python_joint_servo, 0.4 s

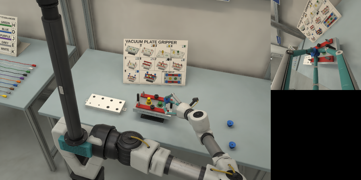R joints 86 102 -105 126 -27 18 -82, 507 -257 177, 65 66 -38, -27 -26 -93, 19, tips 0 -17 198, 13 7 198, -14 8 198. Torso joints 316. Base. Camera -538 -441 1246, 69 24 -68, 31 -95 -2
arm.servo_j([1.509, 1.773, -1.839, 2.196, -0.471, 0.316, -1.428])
arm.gripper.move(0.019)
arm.move_thumb(0.000, -0.017, 0.198)
arm.move_index(0.013, 0.007, 0.198)
arm.move_middle(-0.014, 0.008, 0.198)
torso.move(0.316)
base.move(0.000, 0.000, 0.000)

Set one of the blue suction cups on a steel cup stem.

arm.servo_j([1.804, 1.811, -2.268, 2.249, -0.104, 0.250, -1.918])
arm.gripper.move(0.004)
arm.move_thumb(0.000, -0.008, 0.196)
arm.move_index(0.003, 0.001, 0.195)
arm.move_middle(-0.003, 0.001, 0.194)
